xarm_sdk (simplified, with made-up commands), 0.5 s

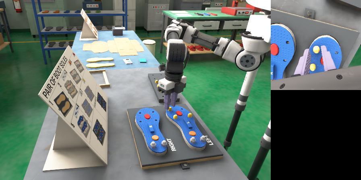R 614 198 62, 0 -1 -100, -78 -63 0, 25. Base. Camera 743 902 510, 2 -88 -48, -100 -3 2
arm.set_servo_cartesian([614.1, 198.1, 62.1, 179.8, -0.4, -50.9])
arm.set_gripper_position(197)
base.move(0.0, 0.0, 0.0)

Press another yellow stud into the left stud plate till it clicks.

arm.set_servo_cartesian([624.2, 98.9, 93.7, 179.9, -0.2, -45.7])
arm.set_gripper_position(220)
base.move(0.2, -0.1, 0.0)
